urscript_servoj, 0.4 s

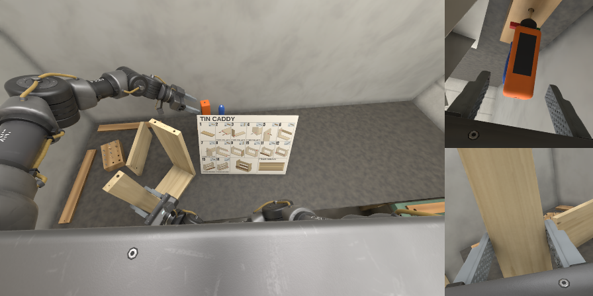R joints 20 -6 -107 83 46 -9 -160, 279 278 183, 50 87 4, 87 -50 0, 60. L joints 80 25 -107 60 -24 31 63, 691 106 223, 18 -74 -65, 97 22 1, 68. Torso joints 864. Base. Camera 117 -5 765, 53 -2 -85, -3 -100 0
servoj([0.3569, -0.1086, -1.8681, 1.4515, 0.7987, -0.1514, -2.7988]) # right
rq_move(116) # right
servoj([1.4011, 0.4352, -1.8626, 1.0472, -0.4238, 0.5412, 1.0980]) # left
rq_move(97) # left
set_torso([0.864])
set_base([0.000, 0.000, 0.0000])

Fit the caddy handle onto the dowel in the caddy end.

servoj([0.3504, -0.1110, -1.8678, 1.4089, 0.7800, -0.1485, -2.7752]) # right
rq_move(140) # right
servoj([1.4009, 0.4343, -1.8636, 1.0366, -0.4238, 0.5524, 1.0963]) # left
set_torso([0.862])
